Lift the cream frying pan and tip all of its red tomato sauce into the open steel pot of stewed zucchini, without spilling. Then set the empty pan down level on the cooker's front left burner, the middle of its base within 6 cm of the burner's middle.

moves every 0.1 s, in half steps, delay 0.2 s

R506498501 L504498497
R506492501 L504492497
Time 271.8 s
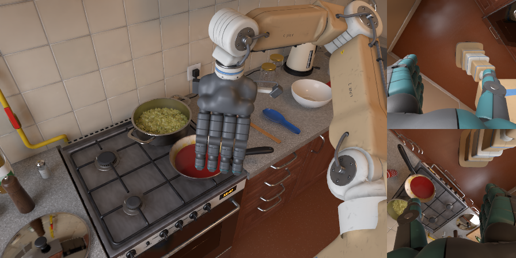C541 R520619379500600501482500402156t500404681i543593684m514593684r486593684l457593684e595566412 L495620202500600500519500598157t500597680i543407683m514407683r486407683l457407683e552554141

R506478501e503474495 L506478497e500480502
R506462499e503456495 L505462495e500466498
R504450499e508432487 L503452495e505446507
R506448499e511422478 L503450495e510438513
R506452499e508434485 L504450497e508444511
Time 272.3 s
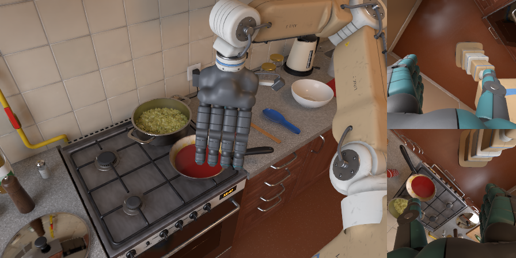C541 R520613379500600500482500402156t500404681i543593684m514593684r486593684l457593684e595560411 L496614202500600499519501598157t500597680i543407683m514407683r486407683l457407683e552549142

R506462501e500460500 L504460497e500456502
R504478501e492488513 L504478497e491474495
hold
hold
hold
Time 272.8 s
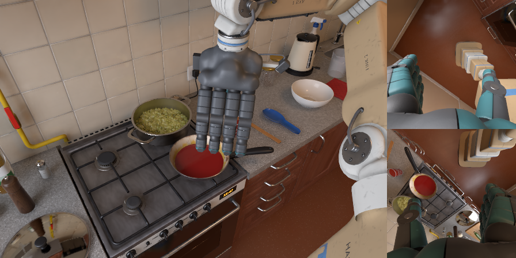C541 R520604379500600500482500402156t500404681i543593684m514593684r486593684l457593684e596547410 L496605202500600500519500598157t500597680i543407683m514407683r486407683l457407683e553538142

hold
R508498499498500500500
R507506491491498497500t500506500i500494500m500494500r500494500l500494500e495510505
R503516481483494495500t500511500i500489500m500489500r500489500l500489500e496502499
R503524471475492494500t500511500i500489500m500489500r500489500l500489500e493510505
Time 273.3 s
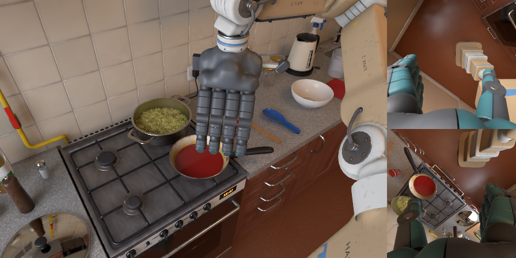C541 R520604379500600499483499402156t500404681i543593684m514593684r486593684l457593684e595549411 L496605202500600500519500598157t500597680i543407683m514407683r486407683l457407683e553538142

R503528465467492493500t500510499i500489500m500489500r500489500l500489500e483546523
R502526463463494494500t500509499i500489500m500489500r500489500l500489500e480558528
R504524465463494494500t500510499i500489499m500489499r500489499l500489499e488538516
R504520465463494496500t500510499i500490499m500490499r500490499l500490499e497518507
R504518465463496498500t500511500i500489500m500489500r500489500l500489500e499516506
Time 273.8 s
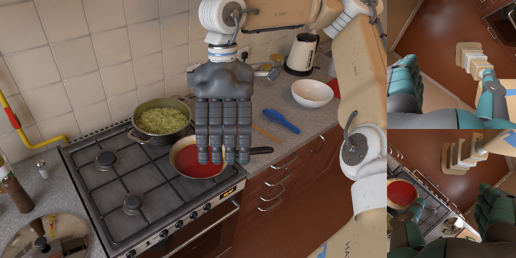C541 R519612369508594468489469406127t500420681i543573684m514573684r486573684l457573684e592558415 L495605202500600500519500598157t500597680i543407683m514407683r486407683l457407683e553538142

R503514465463500498500t500511500i500488500m500488500r500488500l500488500e499518506
R501510467463502498500t500511500i500488500m500488500r500488500l500488500
R500508472464502500500t500511500i500488500m500488500r500488500l500488500
R496508476464502502500t500511500i500488500m500488500r500488500l500488500
R497506480464504502500t500511500i500488500m500488500r500488500l500488500
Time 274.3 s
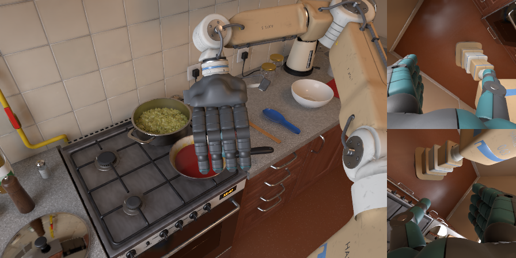C541 R518616360511579440489441420100t500433681i543558683m514558683r486558683l457558683e592563417 L496605202500600500519500598157t500597680i543407683m514407683r486407683l457407683e553538142

R495504483462508502500t500511500i500488500m500488500r500488500l500488500
R494502485464510502500t500511500i500488500m500488500r500488500l500488500
R492500487466510501500t500511500i500495500m500495500r500495500l500495500
R491500493466512503500t500512500i500495500m500495500r500495500l500495500
R489502498466514503500t500512500i500496500m500496500r500496500l500496500
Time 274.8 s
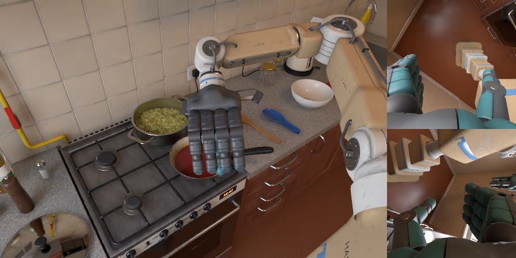C541 R515618355506554416486417446069t500447681i543541684m514541684r486541684l457541684e593576420 L496605202500600500519500598157t500597680i543407683m514407683r486407683l457407683e553538142

R488502504466516503500t500503500i500497500m500497500r500497500l500497500
R487502508466518505500t500511498i500492499m500492499r500492499l500492499
R486504512470520505500t500504500i500499500m500499500r500499500l500499500
R486506516470522505500t500508498i500497499m500497499r500497499l500497499
R487508522472524504500t500501500i500502500m500502500r500502500l500502500
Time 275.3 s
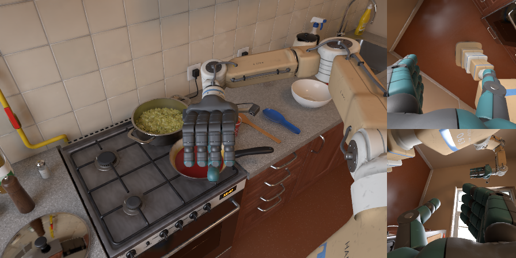C541 R510619356491524403484404477051t500458680i543535683m514535683r486535683l457535683e598590420 L495605202500600500519500598157t500597680i543407683m514407683r486407683l457407683e553538142

R488512526472526502500
R489514532474526502500
R490518536476528502500
R490520540478530502500
R495524543478530502500
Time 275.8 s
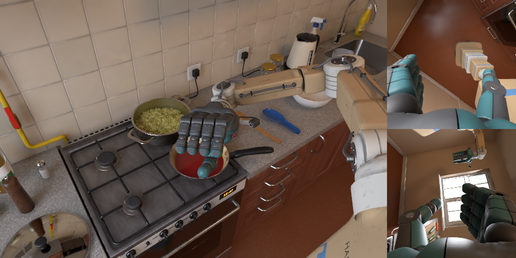C541 R505623365466496406486401510049t500461680i543536683m514536683r486536683l457536683e607603418 L496605202500600500519500598157t500597680i543407683m514407683r486407683l457407683e553538142

R497528547480530501500
R500530551482532499500
R504530550484534499500
R506532548484534499500
R510534549485534496500
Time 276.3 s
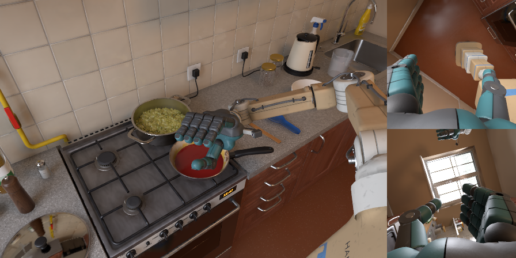C541 R504631380440479423492405531049t500461680i543536683m514536683r486536683l457536683e617611413 L496605202500600499519500598157t500597680i543407683m514407683r486407683l457407683e553538142

R516536550487536496500
R522540551487536494500
R527544552489536494500
R533548555491536493500
R539550554491534491500
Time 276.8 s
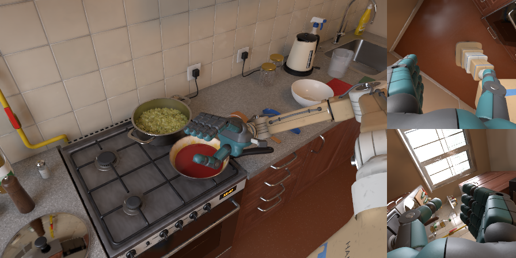C541 R507641393419474447500410544049t500461680i543536683m514536683r486536683l457536683e626615408 L496605202500600499519500598157t500597680i543407683m514407683r486407683l457407683e553537142

R545554556490534489500
R551556555492536489500
R559558551494536489500
R565558550494534489500
R568558548494532487500
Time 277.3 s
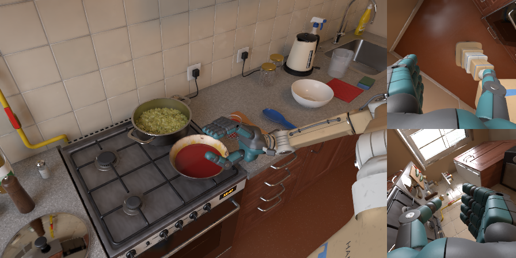C541 R520659411404479482509414550049t500461680i543536683m514536683r486536683l457536683e641618397 L496605202500600499519501598157t500597680i543407683m514407683r486407683l457407683e553537143

R570556545496530486500
R572558543498530486500
R573558541498528486500
R577556538496526488500
R579554536496524488500
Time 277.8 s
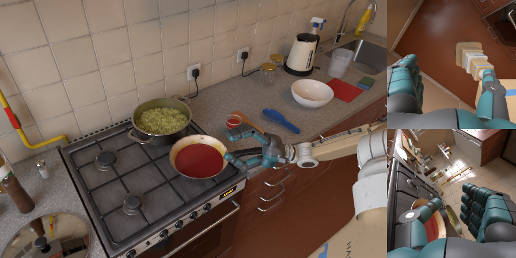C541 R539676425401491511513414550049t500461680i543536683m514536683r486536683l457536683e650620387 L496605202500600499519501598157t500597680i543407683m514407683r486407683l457407683e553537143

R580554534498524486500
R578550530498524486500
R564540522498520488500
R547528515499514492500
R524514508
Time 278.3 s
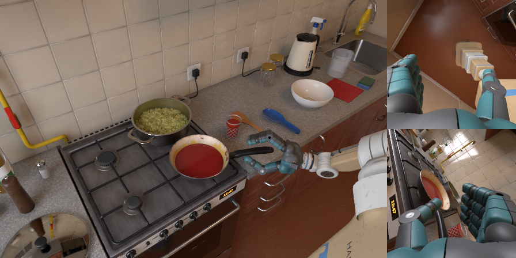C541 R559689434405501530514414549049t500461680i543536683m514536683r486536683l457536683e655622380 L496605202500600499519500598157t500597680i543407683m514407683r486407683l457407683e553537143

R506502501500502498500
hold
hold
hold
hold
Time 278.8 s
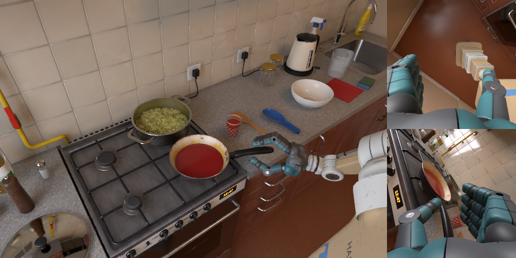C541 R563693436406504534514414549049t500461680i543536683m514536683r486536683l457536683e657622377 L496605202500600499519500598157t500597680i543407683m514407683r486407683l457407683e553537143

R502494498
hold
R500494498
hold
hold
hold
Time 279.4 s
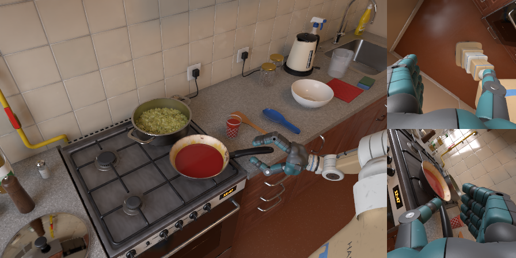C541 R563692436406504534514414549049t500461680i543536683m514536683r486536683l457536683e657621378 L496605202500600499519501598157t500597680i543407683m514407683r486407683l457407683e553537143

R505516517
R510536537
R509542543
R506538538
R498530527500500498500
R491520518
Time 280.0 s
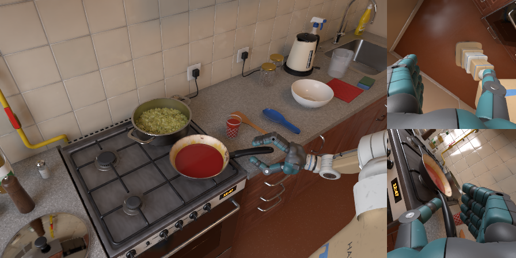C541 R564698442406504534514414549049t500461680i543536683m514536683r486536683l457536683e652629378 L496605202500600500519500598157t500597680i543407683m514407683r486407683l457407683e553537143

R483512509
R478506503
R478504500
R481502497
R491498497
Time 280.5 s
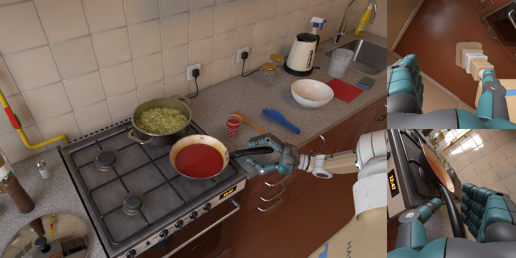C541 R561704447406504534514414549049t500461680i543536683m514536683r486536683l457536683e646636380 L496605202500600500519500598157t500597680i543407683m514407683r486407683l457407683e553537143

R498496498
hold
hold
R501496496t500504500i500496500m500496500r500496500l500496500
hold
Rt500504500i500496500m500496500r500496500l500496500
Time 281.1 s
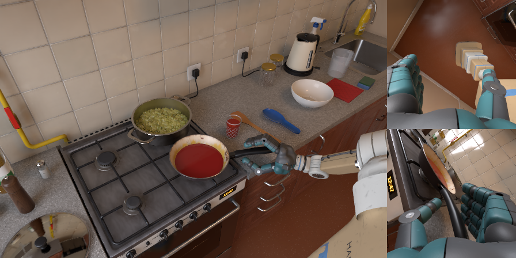C541 R559705447406505534513414549049t500461680i543536683m514536683r486536683l457536683e645637380 L496605202500600499519501598157t500597680i543407683m514407683r486407683l457407683e553537143

R502498498t500504500i500496500m500496500r500496500l500496500
Rt500504500i500496500m500496500r500496500l500496500
Rt500504500i500496500m500496500r500496500l500496500
Rt500504500i500496500m500496500r500496500l500496500
Rt500504500i500496500m500496500r500496500l500496500
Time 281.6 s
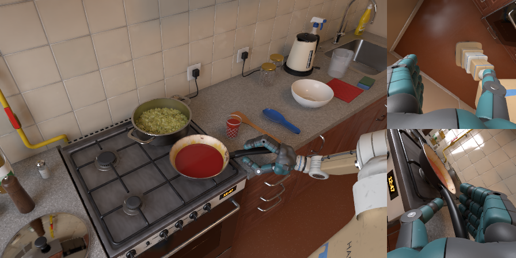C541 R559705447406505534513414549037t500467680i543529683m514529683r486529683l457529683e645637380 L496605202500600499519501598157t500597680i543407683m514407683r486407683l457407683e553537143

Rt500504500i500496500m500496500r500496500l500496500
Rt500504500i500496500m500496500r500496500l500496500
Rt500504500i500496500m500496500r500496500l500496500
Rt500504500i500496500m500496500r500496500l500496500
Rt500504500i500496500m500496500r500496500l500496500
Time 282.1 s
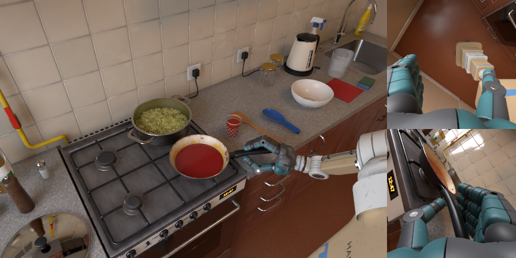C541 R559705447406505534513414549027t500471680i543524683m514524683r486524683l457524683e645637380 L496605202500600499519501598157t500597680i543407683m514407683r486407683l457407683e553537143

Rt500499500i500496500m500496500r500496500l500496500
Ri500496500m500496500r500496500l500496500
Ri500496500m500496500r500496500l500496500
Ri500496500m500496500r500502500l500496500
Ri500496500m500496500l500496500
Ri500496500m500496500l500496500
hold
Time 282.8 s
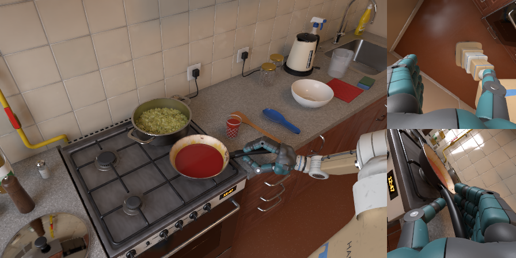C541 R559705447406505534513414549020t500471680i543516683m514516683r486516683l457516683e645637380 L496605202500600499519501598157t500597680i543407683m514407683r486407683l457407683e553537143

Ri500495500m500495500l500495500
hold
hold
Ri500495500m500495500l500495500
hold
Ri500495500m500499500l500495500
Ri500495500r500506500l500495500
hold
Ri500494500l500494500
hold
hold
Rm500500499
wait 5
Rt500505499i500496499m500496499r500496499l500496499
Rt500516495i500492497m500492497r500492497l500492497
Rt500525490i500488495m500488495r500488495l500488495
Rt500527489i500488495m500488495r500488495l500488495
R502496498t500526489i500488495m500488495r500488495l500488495
Rm500488495
hold
hold
hold
R504496497
hold
R506496497
hold
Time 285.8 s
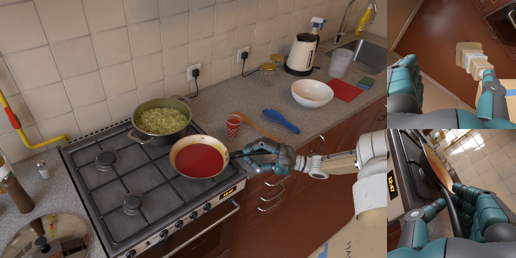C541 R559705447406505534513414549012t500474679i543512683m514512683r486512683l457512683e645637380 L496605202500600499519501598157t500597680i543407683m514407683r486407683l457407683e553537143

R504496497
hold
R504488497500500502500
R505474495501500504500
R507452493501500506500
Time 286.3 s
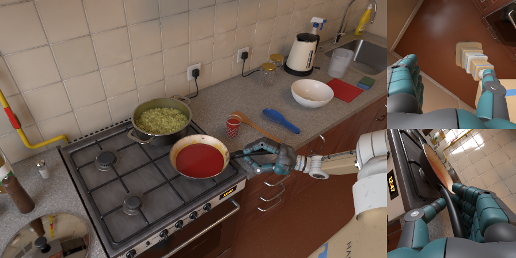C541 R559705447406505534513414549012t500474679i543512683m514512683r486512683l457511683e645637380 L496605202500600499519501598157t500597680i543407683m514407683r486407683l457407683e553537143

R509432492499498508500
R505414495500496510500
R502400502500494512500
R501404508500492510500
R500416510500492512500
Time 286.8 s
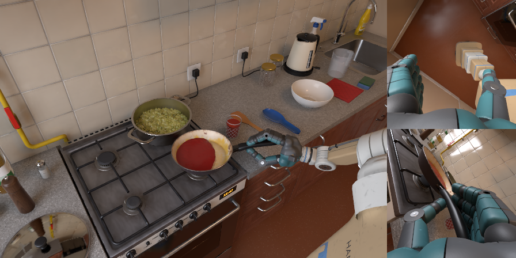C541 R561688447405505532512414549012t500473679i543511683m514511683r486511683l457511683e652618386 L496605202500600499519501598157t500597680i543407683m514407683r486407683l457407683e553538142

R499440508502494512500
R501468504
R502486500
hold
hold
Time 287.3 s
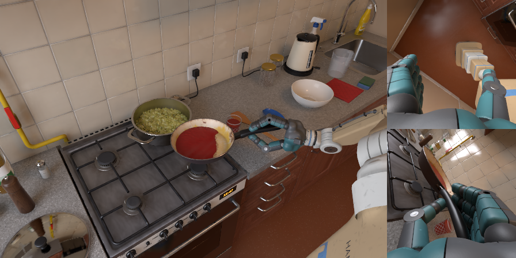C541 R560677449404505527509414550012t500473679i543511683m514511683r486511683l457511683e651604392 L496605202500600499519501598157t500597680i543407683m514407683r486407683l457407683e553537142

hold
hold
hold
hold
hold
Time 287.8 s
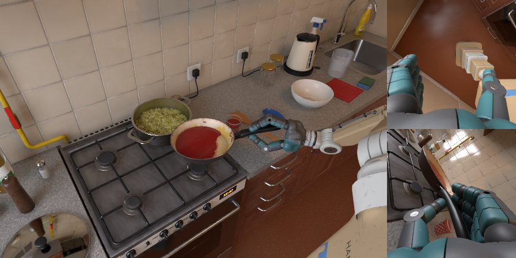C541 R560677448404504527510414550012t500473679i543511683m514511683r486511683l457511683e651605392 L496605202500600499519501598157t500597680i543407683m514407683r486407683l457407683e553538142

R491478530501500508500
R478466562503498506500
R468460578503498506500
R468462576503498506500
R469462574503500506500
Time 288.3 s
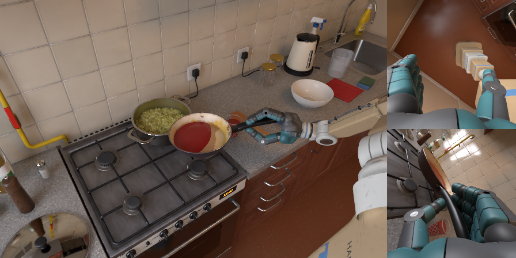C541 R557673457404506526508413549012t500473679i543511683m514511683r486511683l457511683e647603396 L496605202500600500519500598157t500597680i543407683m514407683r486407683l457407683e553537142

R471460572505500503500
R471458572505500503500
R471460573503500506500
R469462574503500506500
R469462574505500505500
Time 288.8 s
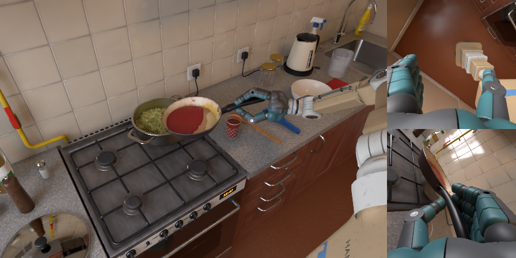C541 R548664478403510524502411545012t500473679i543511683m514511683r486511683l457511683e636601405 L495605202500600499519500598157t500597680i543407683m514407683r486407683l457407683e552538142

R469460572503500504500
R469458570502500500500
R469454562502500498500
R472450553501498496500
R476446540503496491500
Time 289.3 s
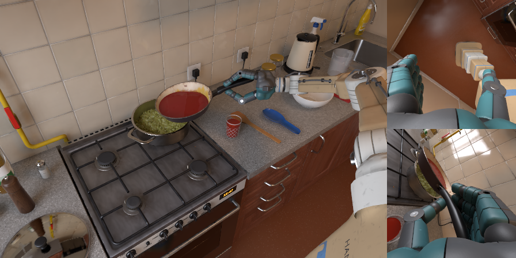C541 R539656499404516522495410543012t500473679i543511683m514511683r486511683l457511683e623607411 L495605203500600499519501598157t500597680i543407683m514407683r486407683l457407683e552538142

R476442530504496489500
R477438520506496487500
R476436512506494485500
R474436504505492483500
R470436501507492481500
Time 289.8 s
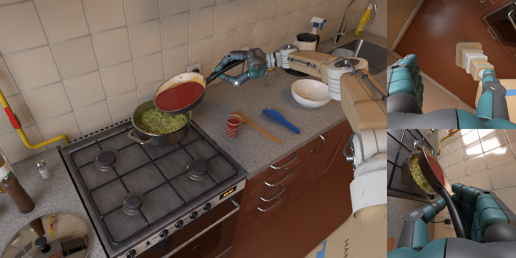C541 R532643509407532518476411538012t500473679i543511683m514511683r486511683l457511683e609602417 L495605203500600499519501598157t500597680i543407683m514407683r486407683l457407683e552539141

R465438496507492481500
R463442494509492480500
R460444490509492480500
R459446486509492480500
R460450480509494480500
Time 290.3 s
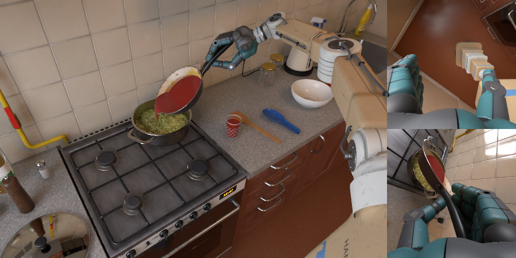C541 R521629510419557514448419528012t500473679i543511683m514511683r486511683l457511683e598588420 L495605203500600499519501598157t500597680i543407683m514407683r486407683l457407683e552539141

R462454476509496482500
R465456471507498483500
R466460465508502485500
R470466462508504485500
R471468460507506483500
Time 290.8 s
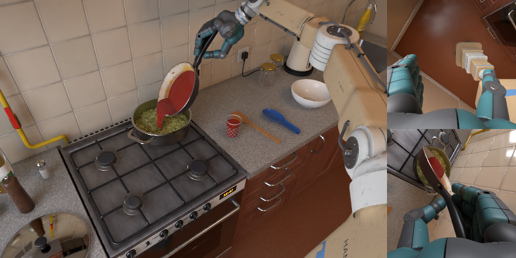C541 R511620506432571516432430520012t500473679i543511683m514511683r486511683l457511683e593581420 L495605203500600499519501598157t500597680i543407683m514407683r486407683l457407683e552539141

R471470460507506483500
R467472461507506483500
R466474463508506485500
R464474465508506485500
R462476468509508482500
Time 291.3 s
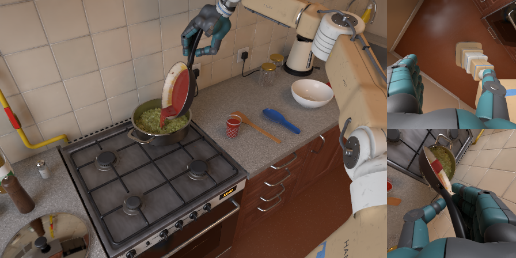C541 R501614497449582526420444520012t500473679i543511683m514511683r486511683l457511683e593573419 L495605202500600499519501598157t500597680i543407683m514407683r486407683l457407683e552539142

R458478468509508478500
R456480469510508476500
R457482470510508476500
R474486478508504485500
hold
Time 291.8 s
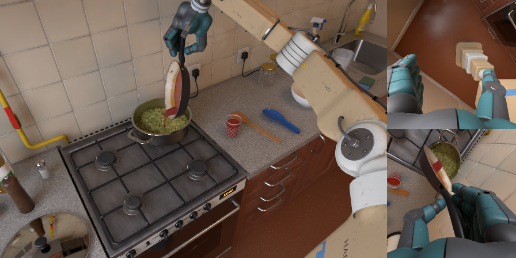C541 R491611490469588536412460523012t500473679i543511683m514511683r486511683l457511683e574587421 L495605203500600499519501598157t500597680i543407683m514407683r486407683l457407683e552539142

hold
L513498492
hold
R501494494502500500500
hold
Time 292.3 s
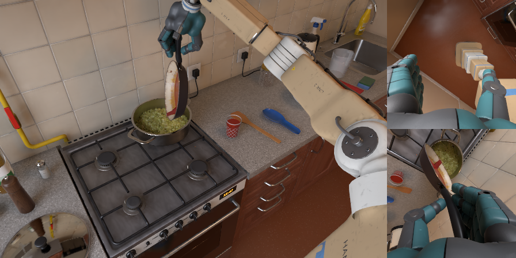C541 R489610489474589538410463523011t500473679i543511683m514511683r486511683l457511683e566590420 L496605203500600499519501598157t500597680i543407683m514407683r486407683l457407683e552539141

R501492494
hold
hold
hold
hold
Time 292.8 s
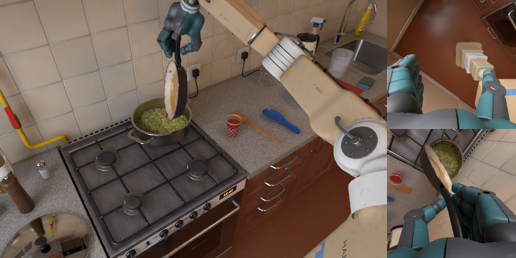C541 R488610488474589539410464523011t500473679i543511683m514511683r486511683l457511683e566590420 L495605203500600499519501598157t500597680i543407683m514407683r486407683l457407683e552539142

hold
hold
hold
hold
hold
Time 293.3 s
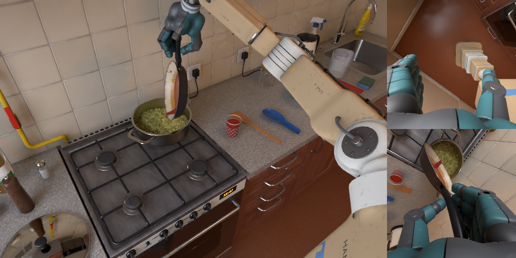C541 R488610488474589539410464523011t500473679i543511683m514511683r486511683l457511683e566590420 L495605203500600499519501598157t500597680i543407683m514407683r486407683l457407683e552538142

hold
hold
hold
hold
hold
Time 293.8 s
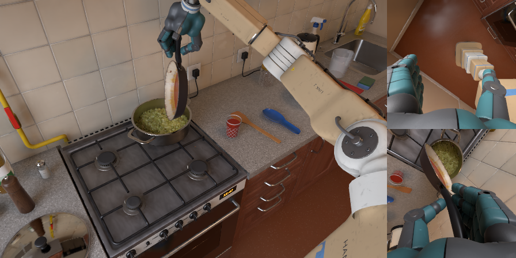C541 R488610488474589539410464523011t500473679i543511683m514511683r486511683l457511683e566590420 L495605203500600499519501598157t500597680i543407683m514407683r486407683l457407683e552539142

hold
hold
hold
hold
hold
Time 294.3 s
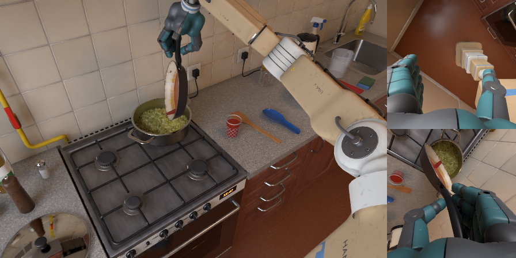C541 R488610488474589538410464523011t500473679i543511683m514511683r486511683l457511683e566590420 L495605203500600499519501598157t500597680i543407683m514407683r486407683l457407683e552539142

R505492493
hold
hold
hold
hold
